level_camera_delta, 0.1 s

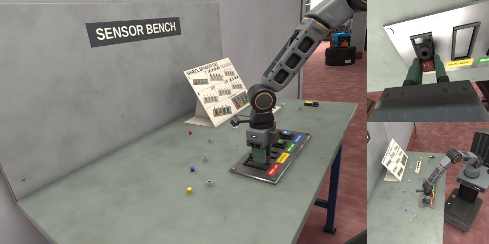R 196 389 671, 0 100 0, 65 0 76, 29. Base. Camera 435, -4 34 94, 99 13 0

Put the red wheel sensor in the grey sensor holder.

R498500501500500500471 B500500500
